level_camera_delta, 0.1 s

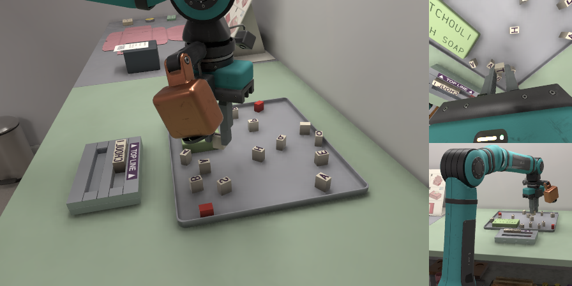R -15 264 454, 0 100 0, 89 0 -45, 19. Camera 349, -4 52 85, 100 8 0

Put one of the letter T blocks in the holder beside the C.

R416500496500466500481
